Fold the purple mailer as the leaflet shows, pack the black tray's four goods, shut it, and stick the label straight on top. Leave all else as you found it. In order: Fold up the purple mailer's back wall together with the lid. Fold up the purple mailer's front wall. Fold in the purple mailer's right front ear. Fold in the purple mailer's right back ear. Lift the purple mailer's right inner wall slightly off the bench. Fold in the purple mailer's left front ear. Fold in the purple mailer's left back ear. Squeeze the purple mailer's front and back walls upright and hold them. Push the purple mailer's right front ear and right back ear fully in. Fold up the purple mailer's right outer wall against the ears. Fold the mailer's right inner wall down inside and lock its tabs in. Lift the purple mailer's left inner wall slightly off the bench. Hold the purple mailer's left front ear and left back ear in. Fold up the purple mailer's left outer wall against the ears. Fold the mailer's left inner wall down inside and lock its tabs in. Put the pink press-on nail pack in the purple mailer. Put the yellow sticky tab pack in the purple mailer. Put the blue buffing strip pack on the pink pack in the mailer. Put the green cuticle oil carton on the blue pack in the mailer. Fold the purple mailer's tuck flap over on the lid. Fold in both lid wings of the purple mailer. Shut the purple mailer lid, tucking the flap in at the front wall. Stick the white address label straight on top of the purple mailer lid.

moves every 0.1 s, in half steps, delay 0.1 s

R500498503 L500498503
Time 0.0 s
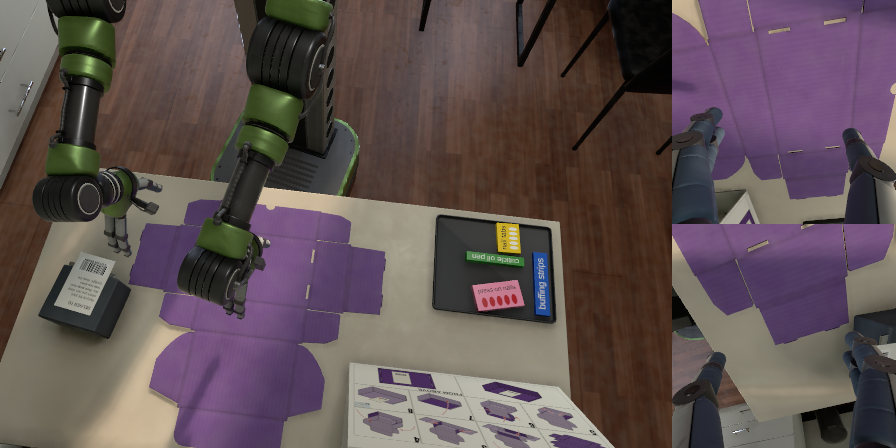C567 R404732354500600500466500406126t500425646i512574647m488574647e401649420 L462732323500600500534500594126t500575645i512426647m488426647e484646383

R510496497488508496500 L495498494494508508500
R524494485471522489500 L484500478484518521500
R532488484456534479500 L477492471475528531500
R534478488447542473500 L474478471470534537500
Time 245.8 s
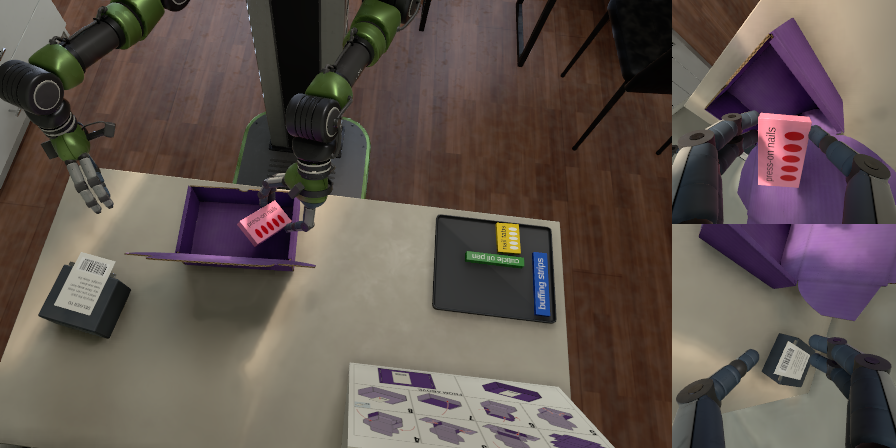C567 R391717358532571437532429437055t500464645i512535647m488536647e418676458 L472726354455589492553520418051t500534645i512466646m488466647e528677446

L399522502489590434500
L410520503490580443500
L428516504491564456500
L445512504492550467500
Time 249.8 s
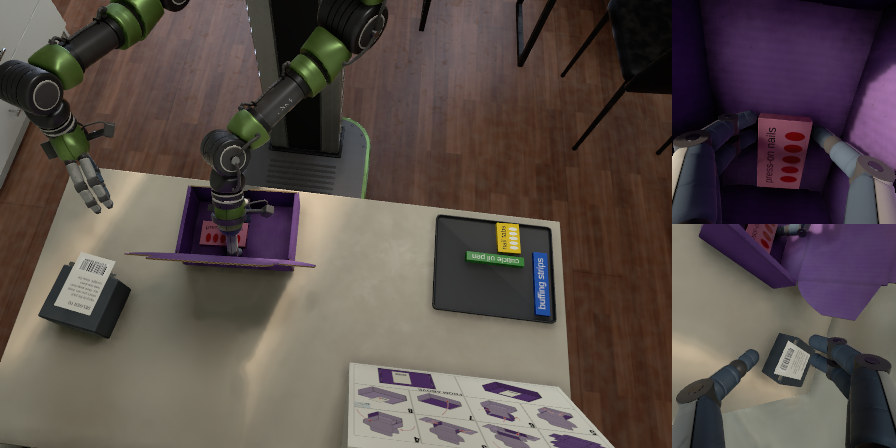C567 R391717358532571437532429437055t500464645i512535647m488536647e418676458 L452752354500600500495500400063t500541645i512461646m488461646e511673430

Lm500496500
Lm500497501
Li500498501
L502494504
L502482504i500501500
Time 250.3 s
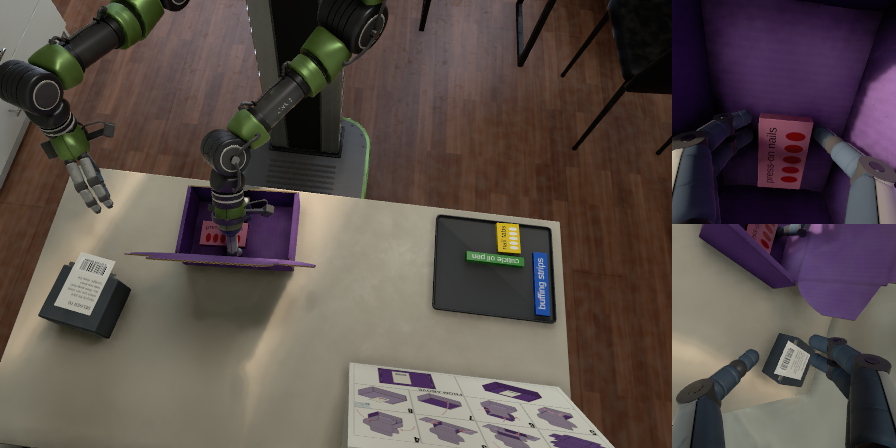C567 R391717358532571437532429437055t500464645i512535647m488536647e418676458 L452752354500600500495500400067t500541645i512457647m488458647e511673431

L502456501i500502500
L500426500i500503500m500502500
L500400500
L502380501
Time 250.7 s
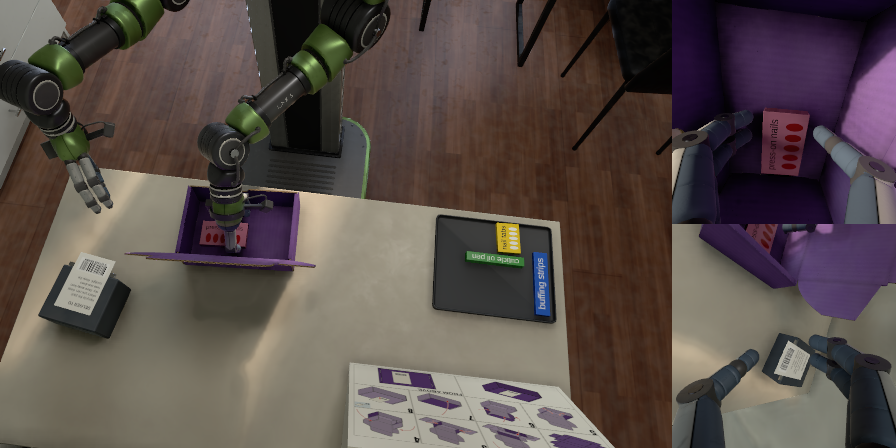C567 R391717358532571437532429437055t500464645i512535647m488536647e418676458 L452743354500600500495500400066t500541645i512459647m488458647e513673432

L533390499500492500500
L588422496503476500500m500501500
L642456491503462500500
L673480489504452498500
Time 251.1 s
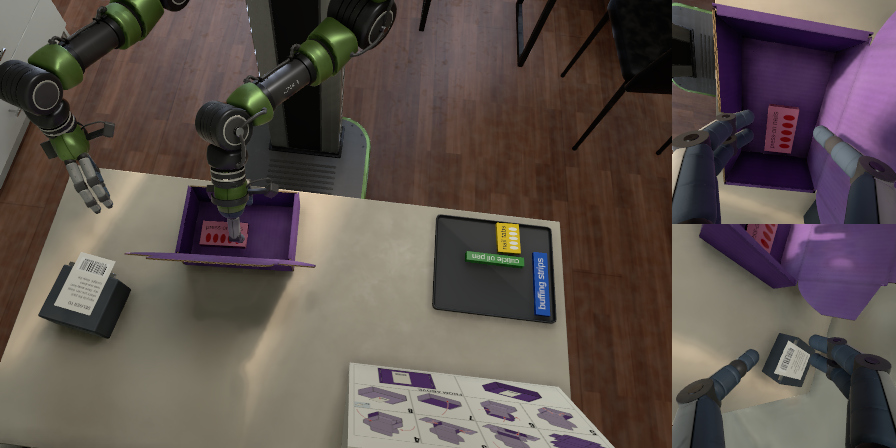C567 R391717358532571437532429437055t500464645i512535647m488536647e418676458 L462729353500600501505501400065t500541645i512459647m488459647e518675436

L687492490504448498500
L689502491504446498500
L689510494504446498500
L688516495502444497500
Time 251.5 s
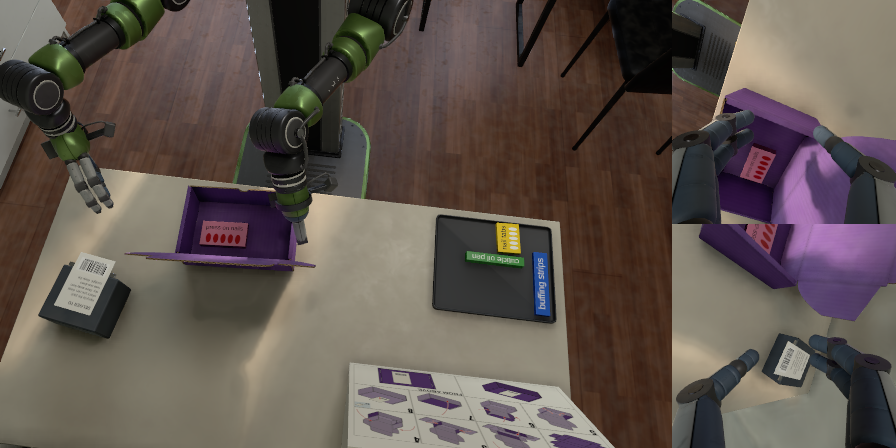C567 R391717358532571437532429437055t500464645i512535647m488536647e418676458 L491729351500600503533503406065t500541645i512459647m488459647e526676442

L688518498502444497500
L690520499502444497500
L690520499501444498500
L692522500500444497500
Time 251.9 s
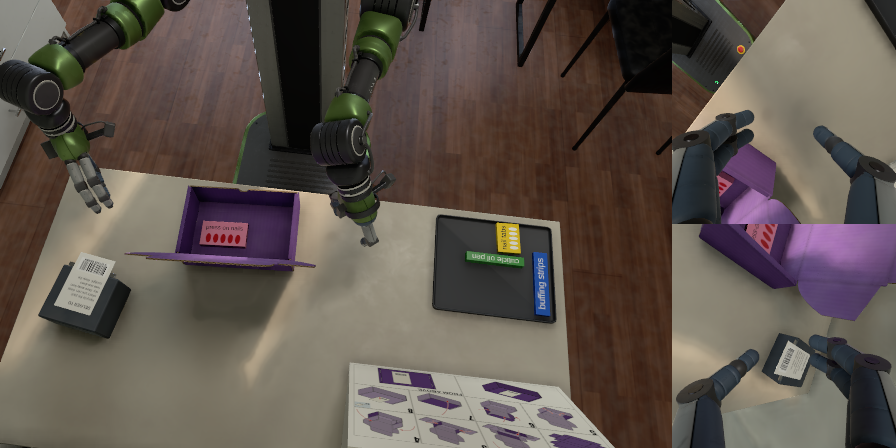C567 R391717358532571437532429437055t500464645i512535647m488536647e418676458 L521732350499600504560504420065t500541645i512459647m488459647e529677447

L690522502501444496500
L690522502499442494500
L690522502499442494500
L692522503496444495500
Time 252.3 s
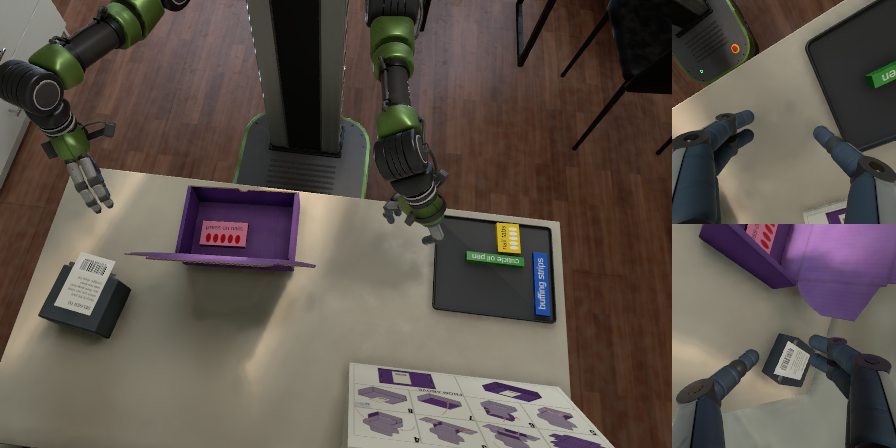C567 R391717358532571437532429437055t500464645i512535647m488536647e418676458 L554736351499600504584504445065t500541645i512459647m488459647e530676445

L691522505496444495500
L691520508496446495500
L681518508495448496500
L666516508495454496500
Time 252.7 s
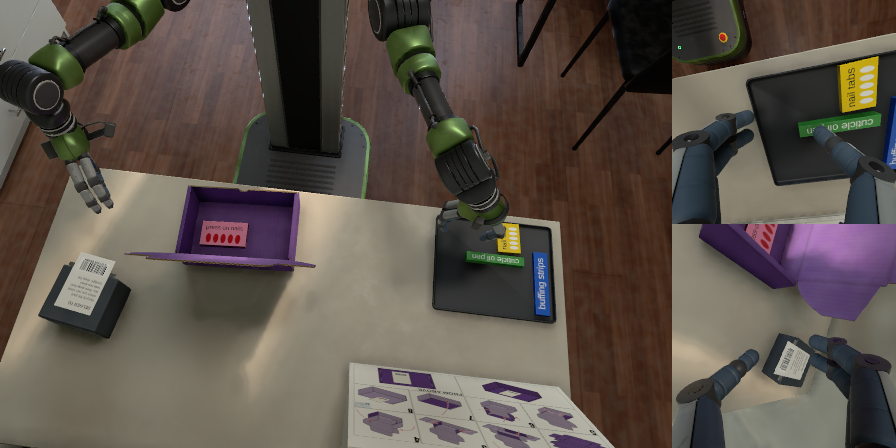C567 R391717358532571437532429437055t500464645i512535647m488536647e418676458 L580739351499600502595502468065t500541645i512459647m488459647e534676437

L640512507495460496500
L610508507498470496500
L576504504498478496500
hold
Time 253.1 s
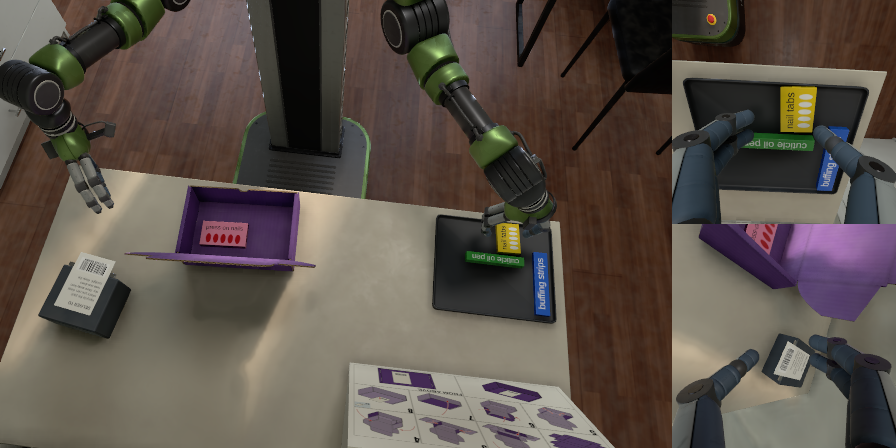C567 R391717358532571437532429437055t500464645i512535647m488536647e418676458 L600741352500600500599500488065t500541645i512459647m488459647e541674430

L519500502
hold
hold
L500498503500500500500
hold
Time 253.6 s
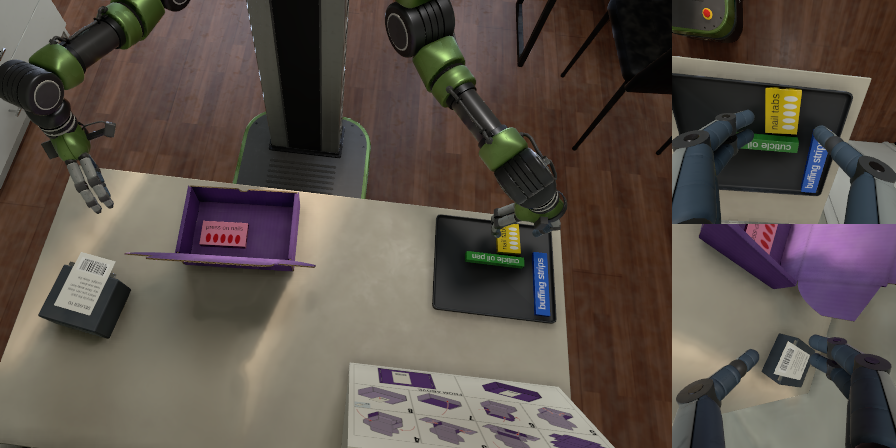C567 R391717358532571437532429437055t500464645i512535647m488536647e418676458 L601741352500600500599500489065t500541645i512459647m488459647e542674429

L498510503
L496530505499496502500
L494544505
L496546505
L498542503500498500500
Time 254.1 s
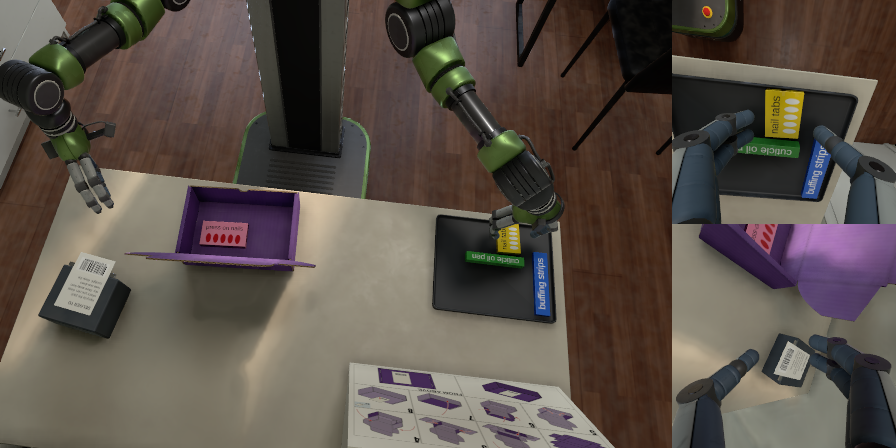C567 R391717358532571437532429437055t500464645i512535647m488536647e418676458 L601745353500600500600500491065t500541645i512459647m488459647e542673428

L499534502
L499526502
L499518502
L499510502
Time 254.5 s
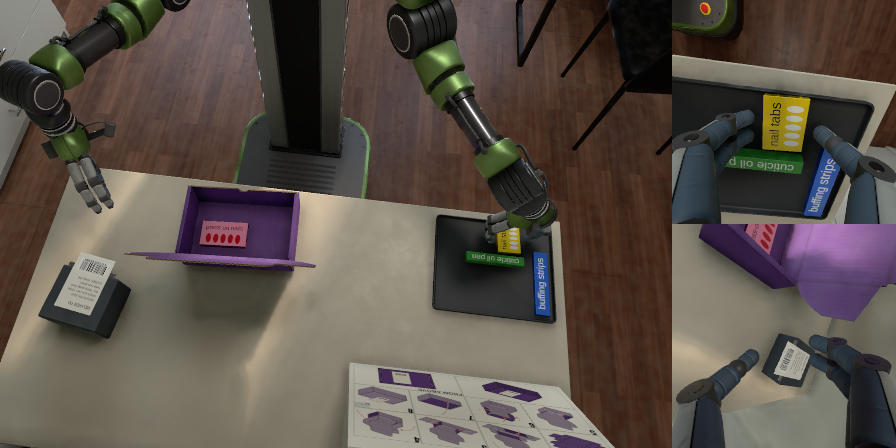C567 R391717358532571437532429437055t500464645i512535647m488536647e418676458 L601751353500600500600500491065t500541645i512459647m488459647e542673427

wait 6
L499498502
hold
hold
Lt500491501i500508500m500508500
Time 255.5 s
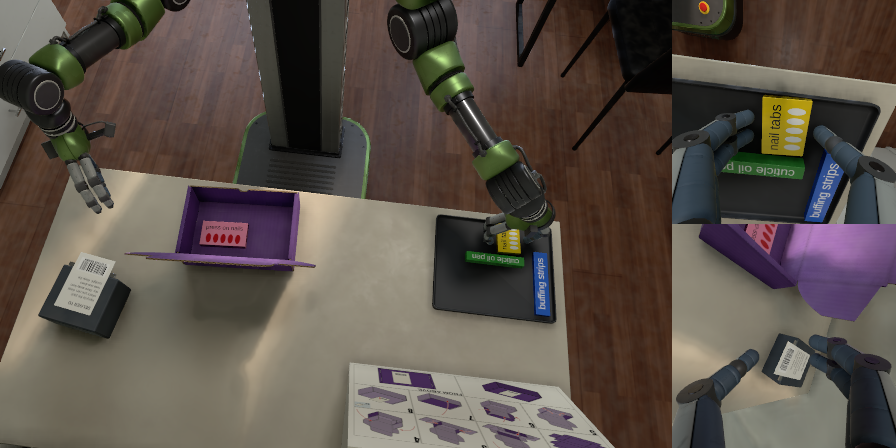C567 R391717358532571437532429437055t500464645i512535647m488536647e418676458 L601752353500600500600500491065t500541645i512460647m488459647e543673427

Lt500488501i500512500m500512500
Lt500493500i500507500m500507500
Lt500496499i500504499m500504499
Lt500493498i500506499m500505499
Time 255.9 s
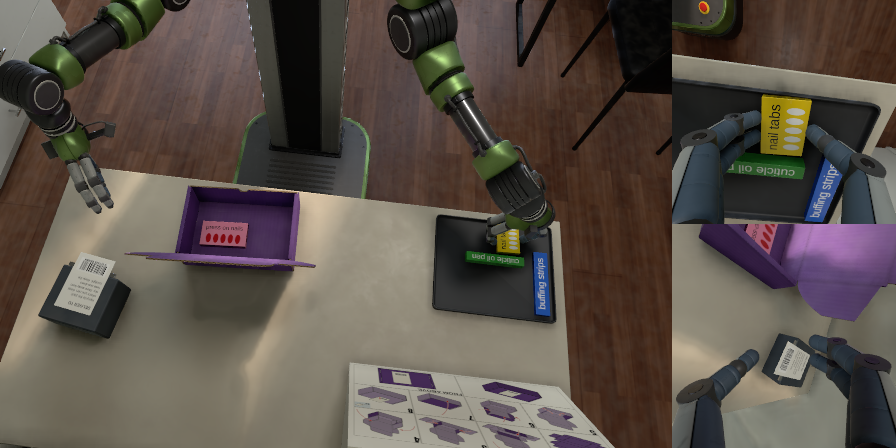C567 R391717358532571437532429437055t500464645i512535647m488536647e418676458 L601752353500600500600500491049t500533646i512468647m488467647e542673427

Lt500490498i500508499m500507499
Li500507499m500507499
Li500508499m500507499
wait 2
L499492502
L499480502
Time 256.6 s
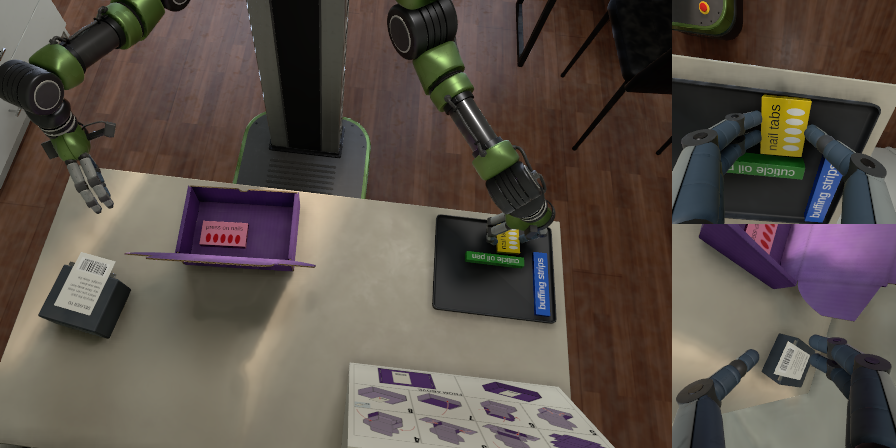C567 R391717358532571437532429437055t500464645i512535647m488536647e418676458 L601752353500600500600500491045t500531645i512469647m488469647e542673427

L499462502
L498440503
L500438503
L498456503
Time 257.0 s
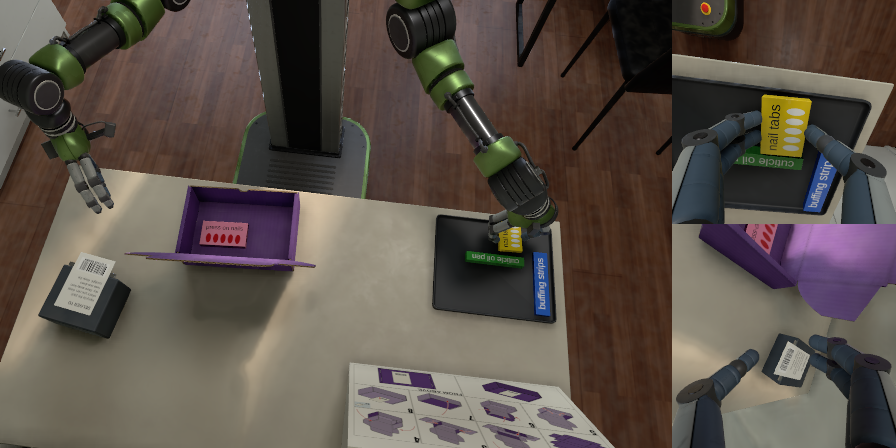C567 R391717358532571437532429437055t500464645i512535647m488536647e418676458 L601746353500600500600500491045t500531645i512469647m488469647e542674429

hold
hold
hold
hold
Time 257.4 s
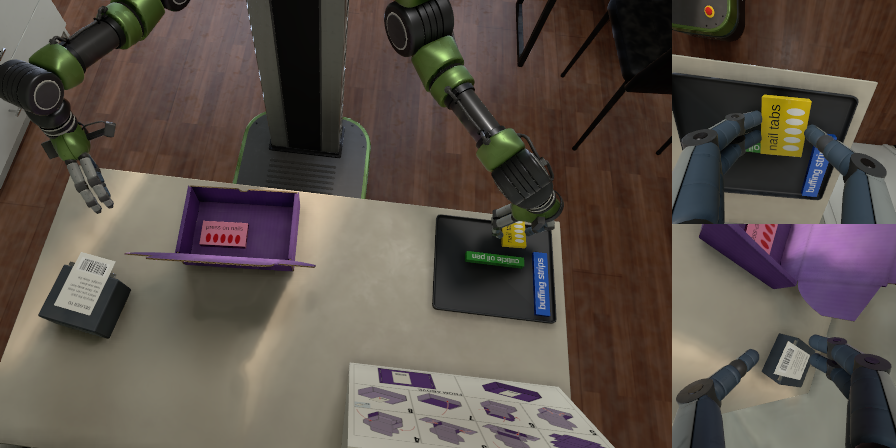C567 R391717358532571437532429437055t500464645i512535647m488536647e418676458 L600742353500600500600500491045t500531645i512469647m488469647e541674429

L442490497503518500500
L384484491503536500500
L336478490506552499500
L317474491506558499500
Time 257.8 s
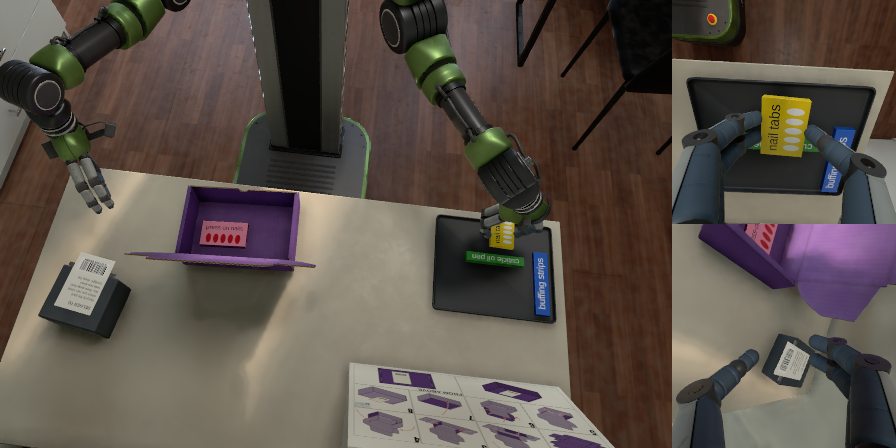C567 R391717358532571437532429437055t500464645i512535647m488536647e418676458 L583740351501600502596500473045t500531645i512469647m488469647e536675434

L312472492504562501500
L312472495503562502500
L311472496503562502500
L311470499502562501500
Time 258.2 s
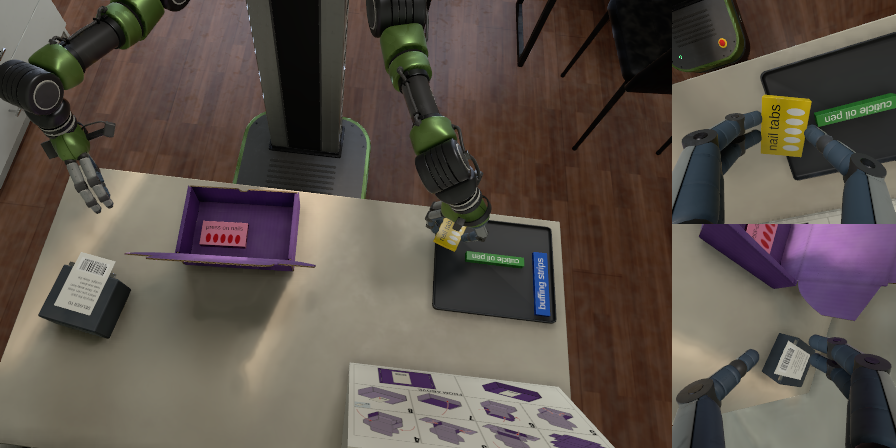C567 R391717358532571437532429437055t500464645i512535647m488536647e418676458 L554735350502600504582500443045t500531645i512469647m488469647e531676443

L310468501500564503500
L310468504500564503500
L309466505500564503500
L311466506499564502500
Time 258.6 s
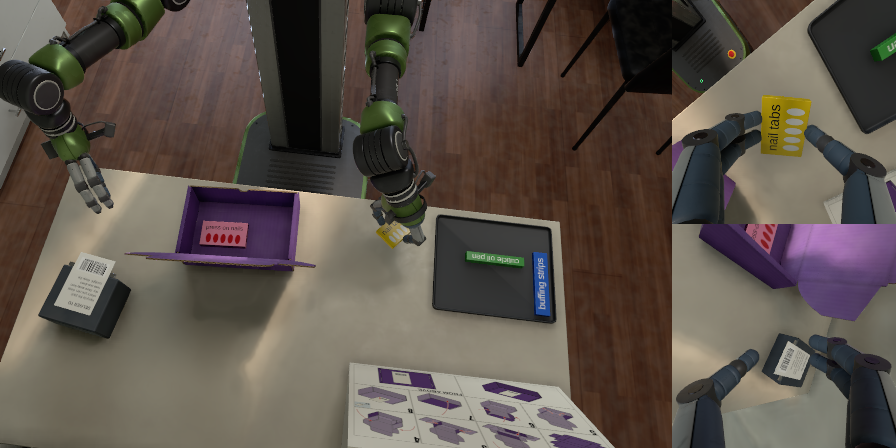C567 R391717358532571437532429437055t500464645i512535647m488536647e418676458 L528731350503600504561501421045t500531645i512469647m488469647e529677447

L311464506498564503500
L310466508498564503500
L309470512498564503500
L311478516498562503500
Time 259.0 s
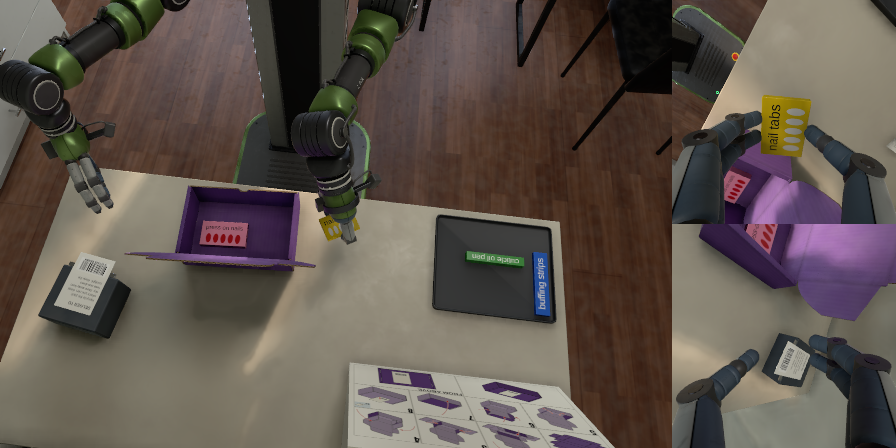C567 R391717358532571437532429437055t500464645i512535647m488536647e418676458 L494725351504600501526500403045t500531645i512469647m488469647e527676444

L324498519498556506500
L348518519500550507500
L384534516500540507500
L418540514500528507500
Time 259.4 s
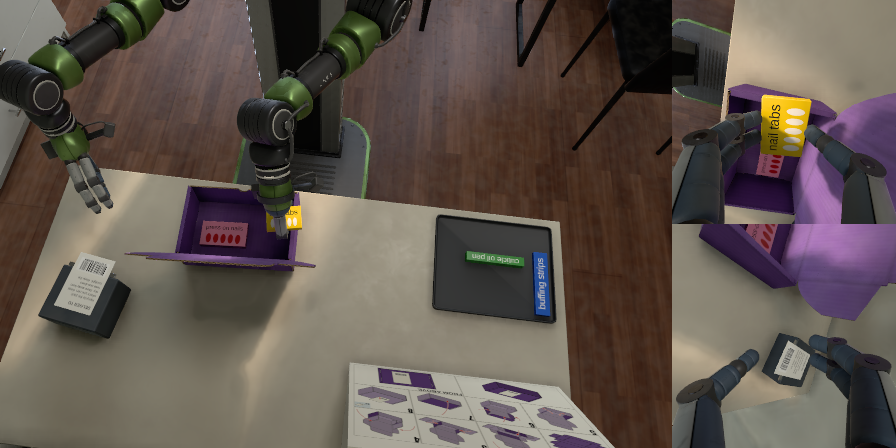C567 R391717358532571437532429437055t500464645i512535647m488536647e418676458 L473727353502600500502500400045t500531645i512469647m488469647e523676440

L451532509501518506500
hold
hold
hold
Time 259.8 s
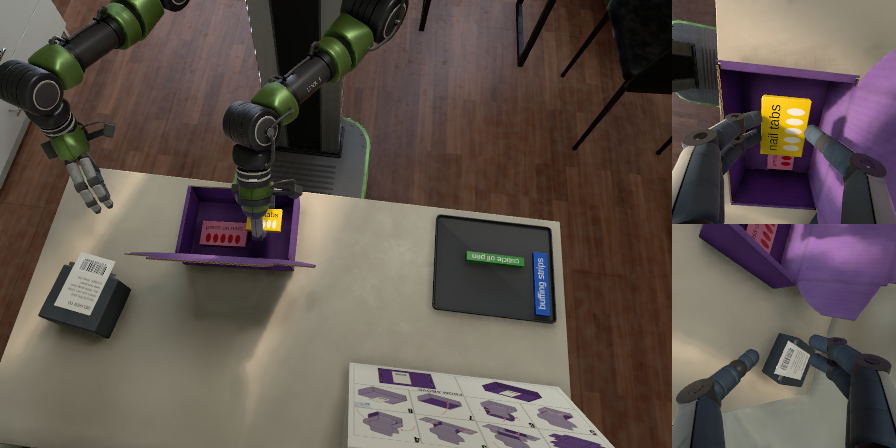C567 R391717358532571437532429437055t500464645i512535647m488536647e418676458 L467731354500600500495500400045t500531645i512469647m488469647e522676439

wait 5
L503500500
hold
hold
L502498501
hold
hold
L500530503
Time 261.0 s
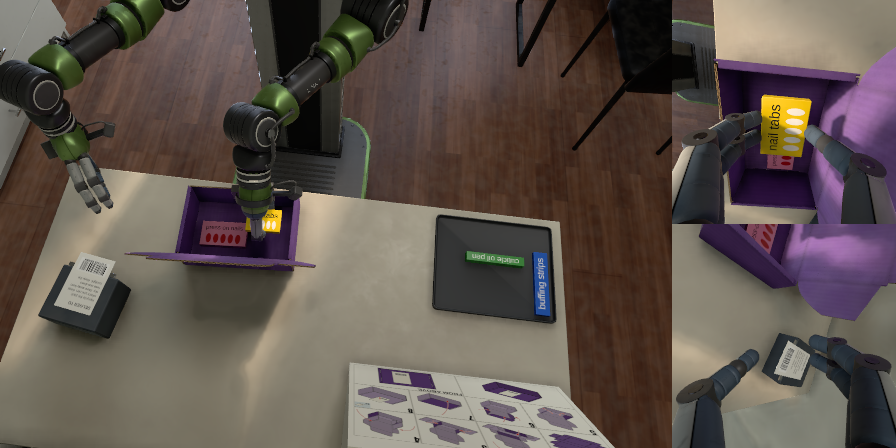C567 R391717358532571437532429437055t500464645i512535647m488536647e418676458 L467732353500600500494500400045t500531645i512469647m488469647e521676439

L500560503
L500582503
L500584500
L502574501
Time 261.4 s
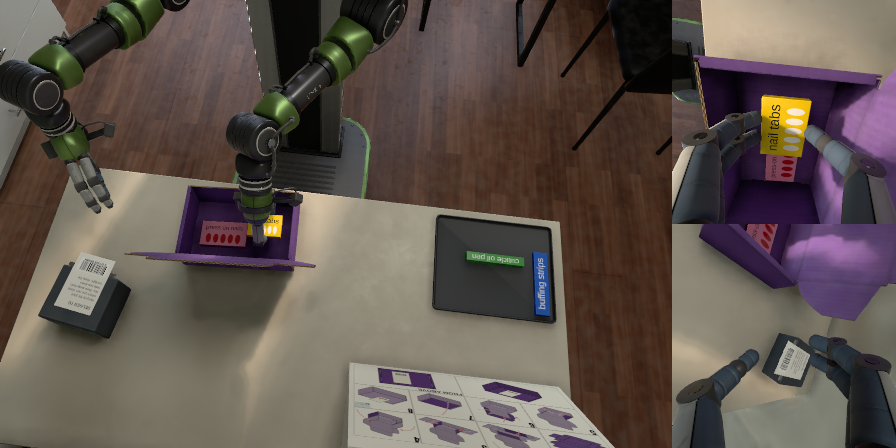C567 R391717358532571437532429437055t500464645i512535647m488536647e418676458 L467742353500600500494500400045t500531645i512469647m488469647e521675438

L502560501
L500546503
L500534503
hold
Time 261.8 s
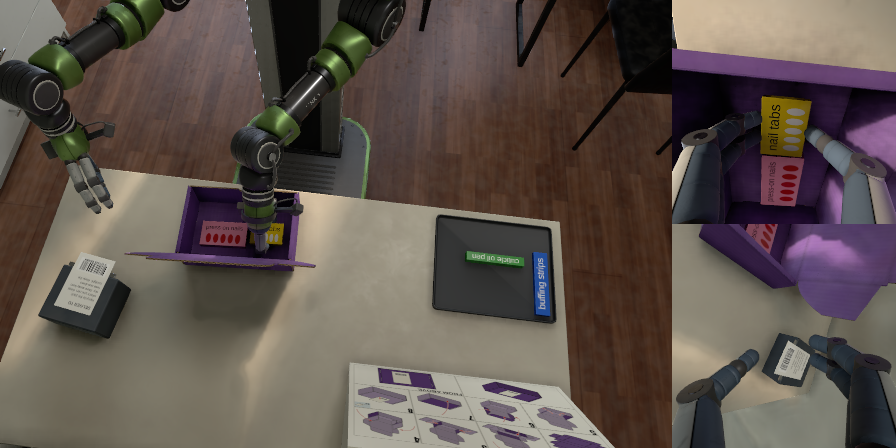C567 R391717358532571437532429437055t500464645i512535647m488536647e418676458 L466751353500600500494500400045t500531645i512469647m488469647e520675437

L502510501
hold
hold
hold
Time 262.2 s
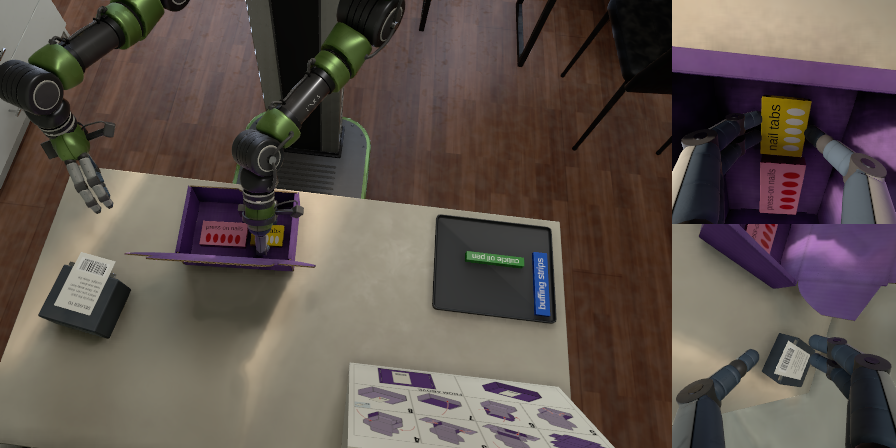C567 R391717358532571437532429437055t500464645i512535647m488536647e418676458 L467752353500600500494500400045t500531645i512469647m488469647e520675437

Lt500494499i500506499m500505499
Lt500498500i500502500m500502500
Lt500501500i500499500m500499500
Lt500502500i500498500m500498500
Lt500503500i500497500m500496500
Lt500504500i500496500m500496500
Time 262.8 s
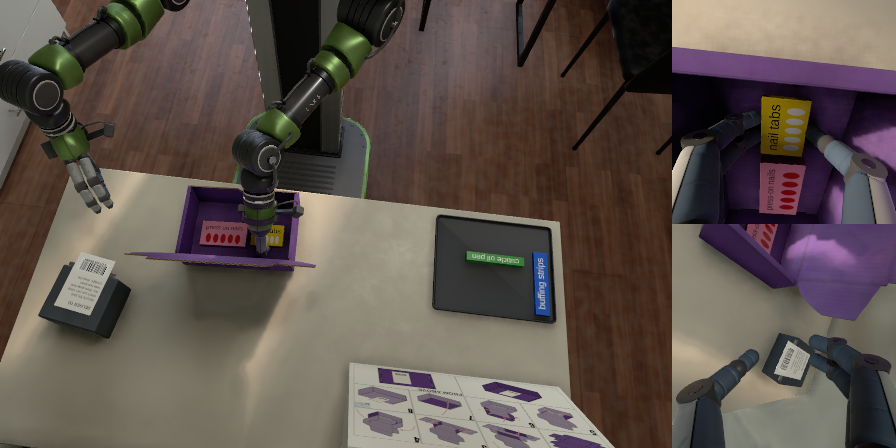C567 R391717358532571437532429437055t500464645i512535647m488536647e418676458 L467752353500600500494500400050t500534645i512467647m488467647e520675437

Lt500505500i500496500m500496500
hold
hold
hold
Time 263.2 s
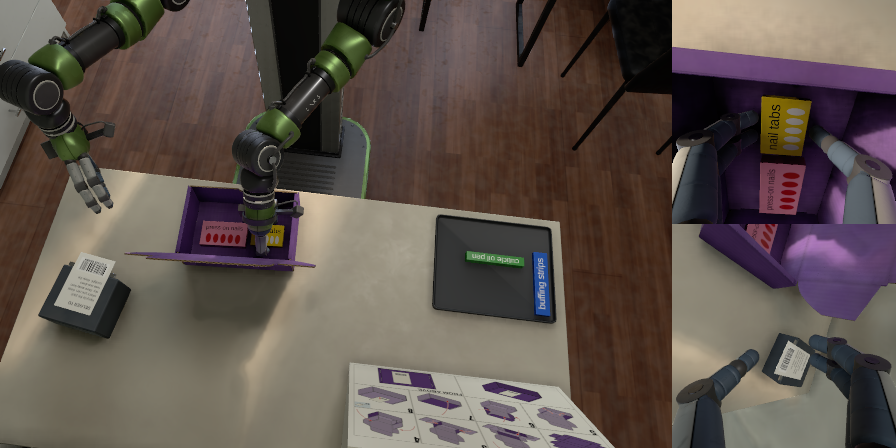C567 R391717358532571437532429437055t500464645i512535647m488536647e418676458 L467752353500600500494500400058t500538645i512463647m488463647e520675437

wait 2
L500496503
L500486503
L500470503
L502442501
L502416501
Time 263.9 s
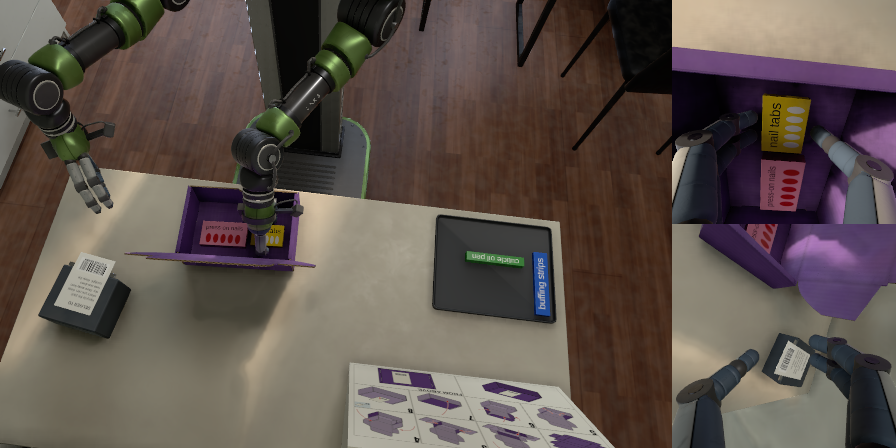C567 R391717358532571437532429437055t500464645i512535647m488536647e418676458 L466750354500600500494500400058t500538645i512463647m488463647e520675438

L503390502
L502380501
L502406501
L500444503
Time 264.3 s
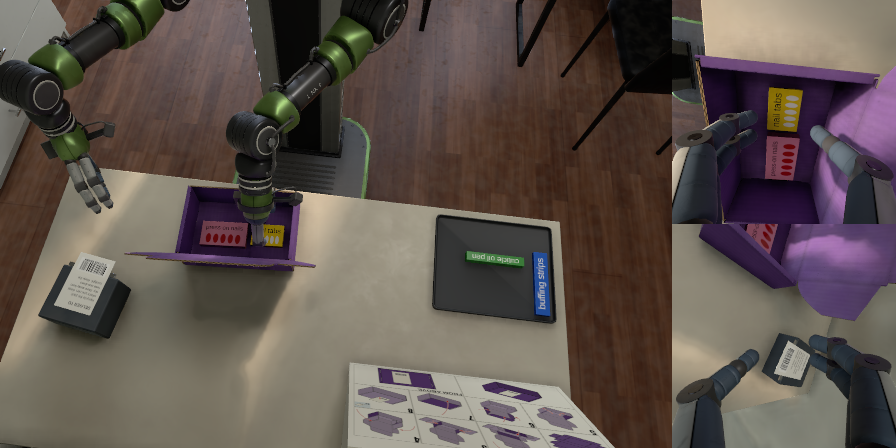C567 R391717358532571437532429437055t500464645i512535647m488536647e418676458 L467733353500600499494499400058t500538645i512463647m488463647e521676439

hold
hold
L502496501
hold
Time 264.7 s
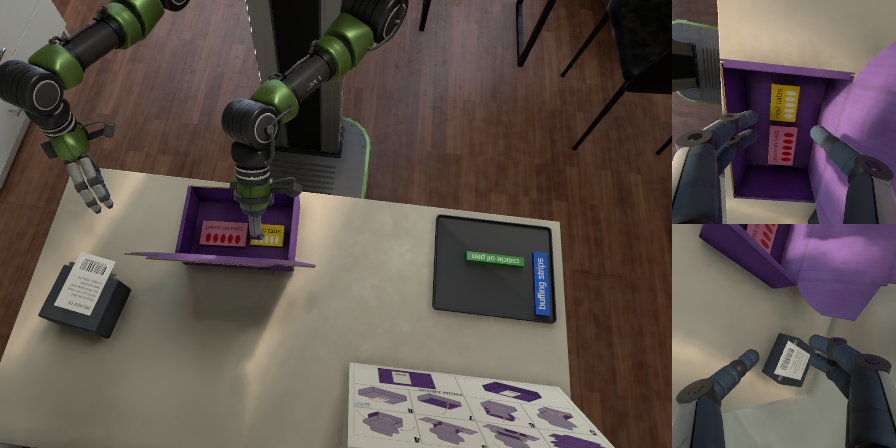C567 R391717358532571437532429437055t500464645i512535647m488536647e418676458 L466729354500600500494500400058t500538645i512463647m488463647e521676439

L511498498500498500500t500496500i500504500m500504500
L556496485501484498500t500495500i500505500m500505500
L610494469502466497500t500495500i500505500m500505500
L653498459502452497500t500495500i500505500m500505500
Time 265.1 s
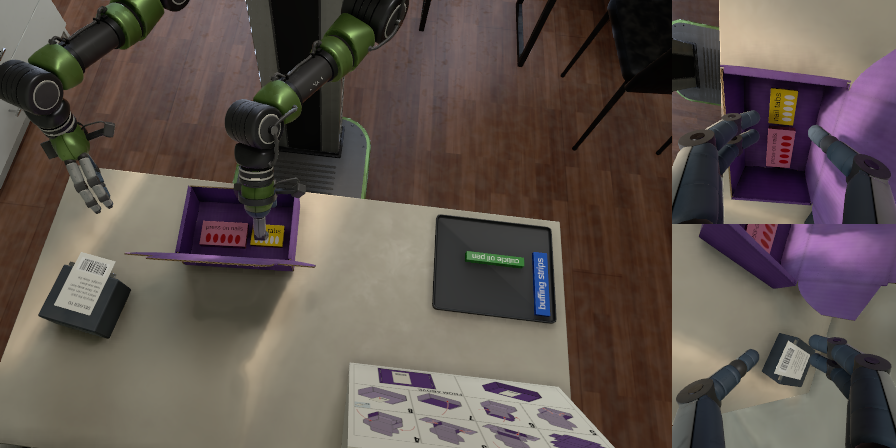C567 R391717358532571437532429437055t500464645i512535647m488536647e418676458 L476728350501600501505501400049t500534645i512467647m488467647e523676439

L674506457504446498500t500495500i500505500m500505500
L679514456504444495500t500494499i500506499m500505499
L682520456504442495500t500498500i500503500m500503500
L681524458504442495500t500494499i500505499m500505499
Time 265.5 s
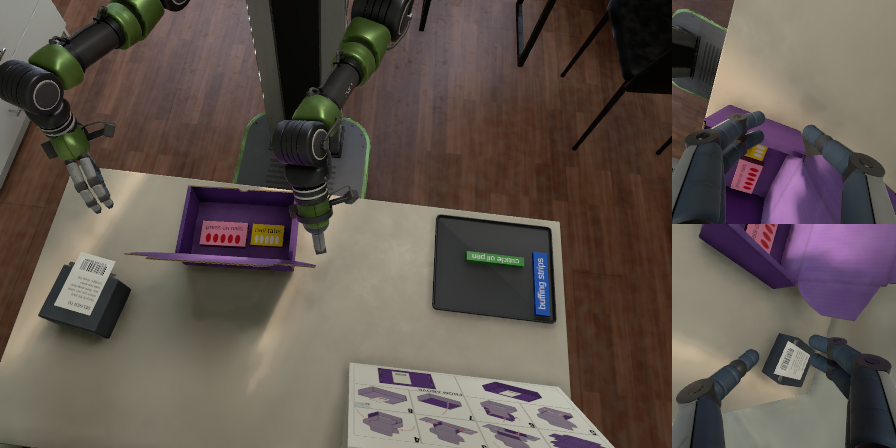C567 R391717358532571437532429437055t500464645i512535647m488536647e418676458 L504730343501600504535503406039t500529645i512473647m488472647e526676440

L683526459502444494500t500500501i500499500m500501500
L683526459501444496500i500499500m500499500
L683526462501444496500
L685524463501444496500
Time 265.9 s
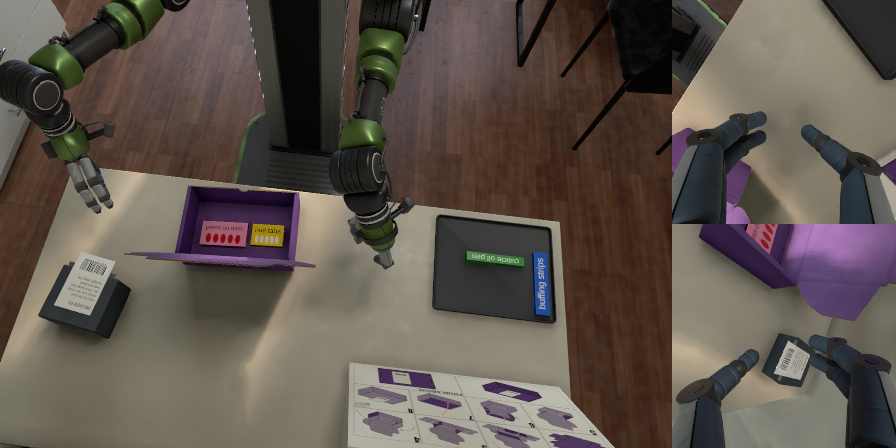C567 R391717358532571437532429437055t500464645i512535647m488536647e418676458 L529734338501600505558503419039t500528646i512473647m488473646e528675435

L685522466499444494500
L685520468498446496500
L687520470498446496500
L687516472497446498500
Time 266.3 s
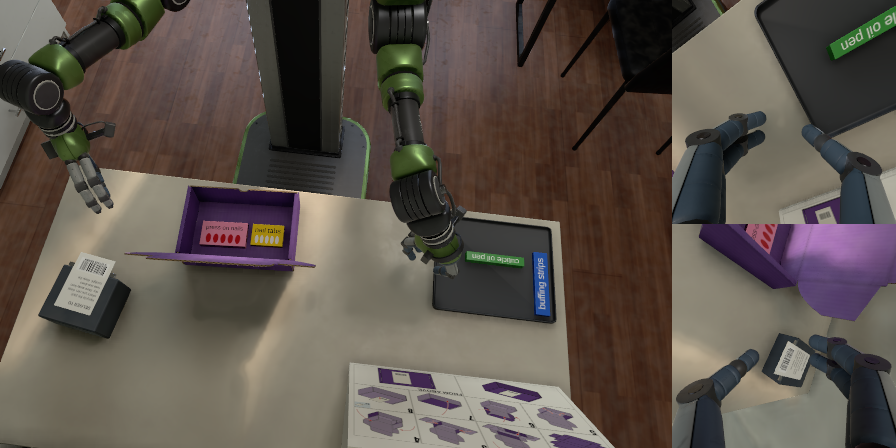C567 R391717358532571437532429437055t500464645i512535647m488536647e418676458 L558738332501600506580503440039t500528646i512472647m488472646e533673425

L688514475497446498500
L688512478495448496500
L686510481494450498500
L672506486494454498500
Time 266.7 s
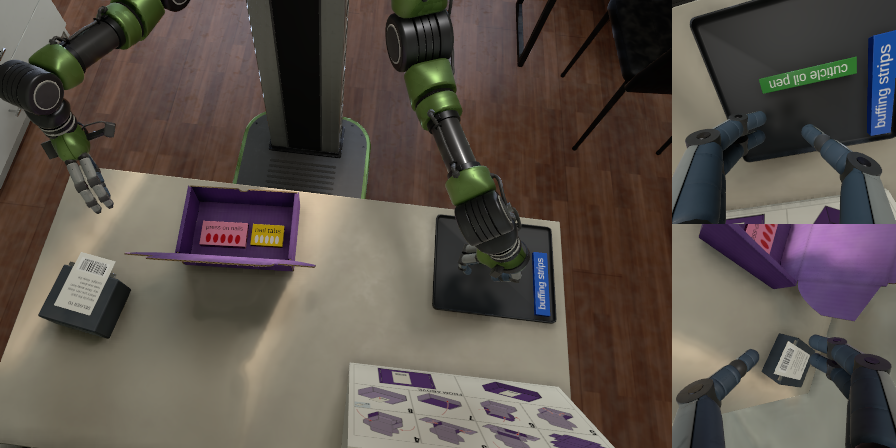C567 R391717358532571437532429437055t500464645i512535647m488536647e418676458 L587740328500600504594501465039t500528646i512472647m488472646e543668413

L652502491493460500500
L621498495494468498500
L591496498494476498500
L554496501496484499500
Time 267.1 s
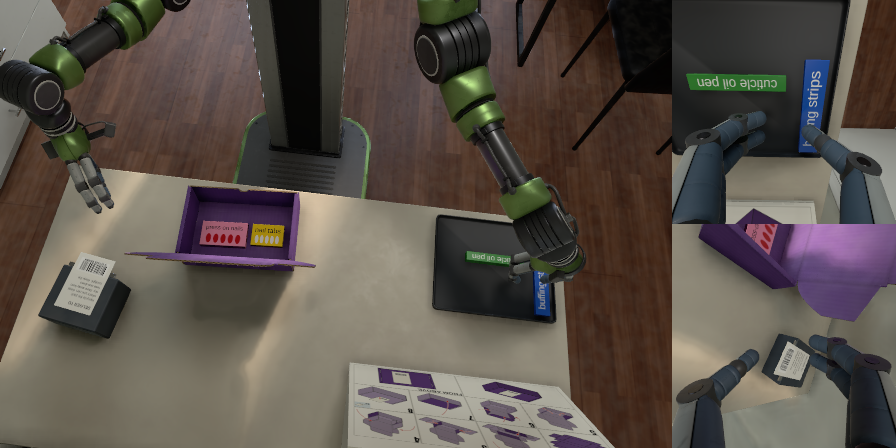C567 R391717358532571437532429437055t500464645i512535647m488536647e418676458 L610741327499600501599501485039t500528646i512472647m488472646e554661403

hold
hold
L503498502
hold
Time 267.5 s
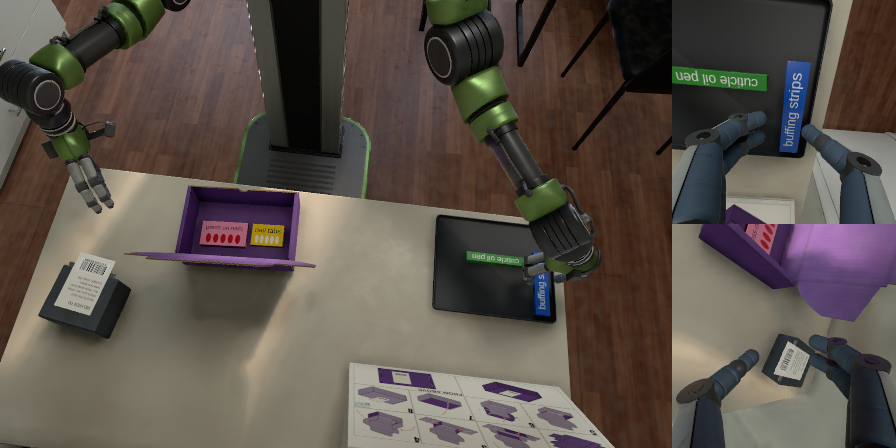C567 R391717358532571437532429437055t500464645i512535647m488536647e418676458 L612741327500600500599500487039t500528646i512472647m488472646e556659402

hold
L500516503
L502534504501498498500
L502544504
L500542503
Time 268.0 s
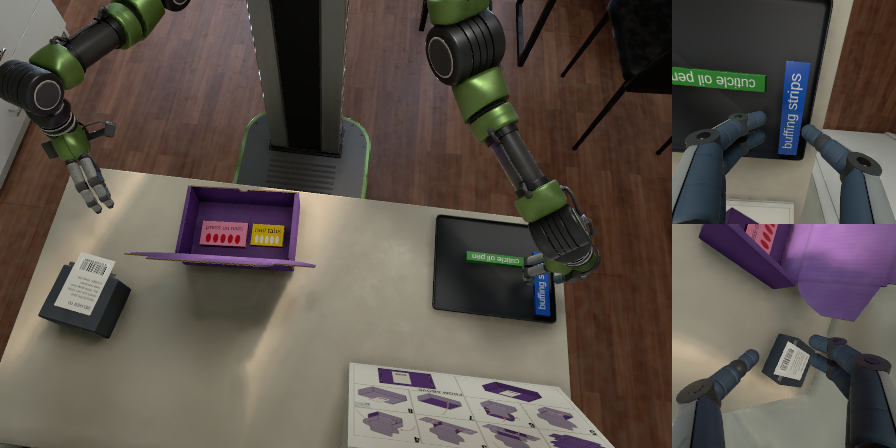C567 R391717358532571437532429437055t500464645i512535647m488536647e418676458 L613744327500600500599500488039t500528646i512472647m488472646e557658400

L499532504
L498522503
L498514503
L496508502
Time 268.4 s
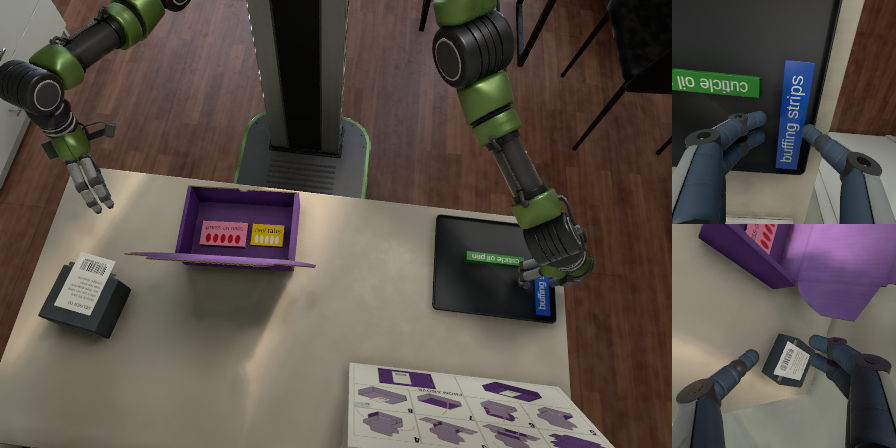C567 R391717358532571437532429437055t500464645i512535647m488536647e418676458 L613750327500600501599500488039t500528646i512472647m488472646e558655397

L496504502
L492504504t500501499
L492506504
L489506504
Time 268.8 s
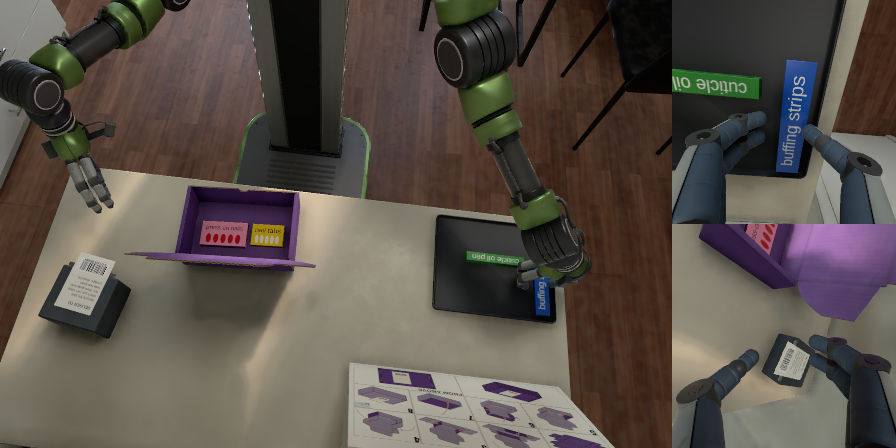C567 R391717358532571437532429437055t500464645i512535647m488536647e418676458 L612751327501600500599500488041t500530645i512472647m488472646e558655397

L490506503
L489506504
L492506504
Lt500498501
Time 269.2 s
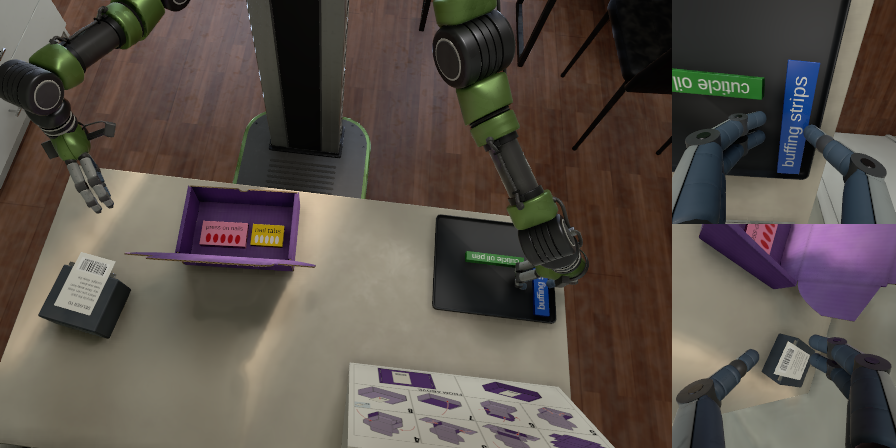C567 R391717358532571437532429437055t500464645i512535647m488536647e418676458 L611751327501600500599499488042t500531645i512472647m488472646e558655397

hold
hold
L499498504
L504494505t500497500
L506492505
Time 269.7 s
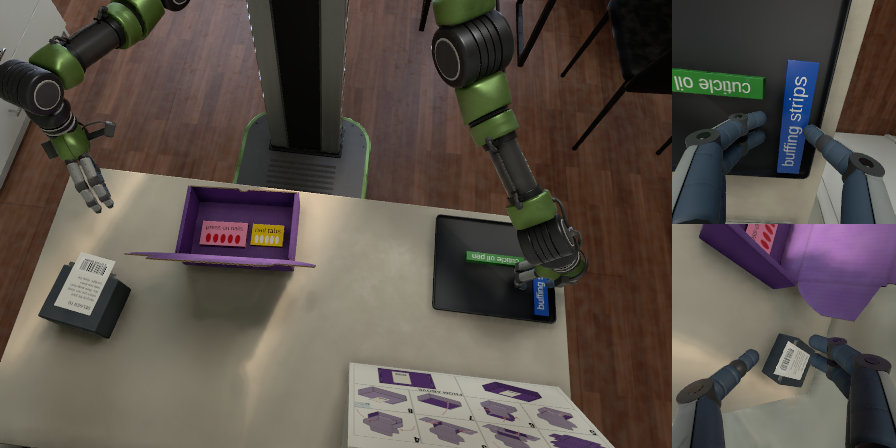C567 R391717358532571437532429437055t500464645i512535647m488536647e418676458 L612750327501600500599499488040t500529646i512472647m488472646e558655397

L508494503
L506498502
L503502502
Lt500501500
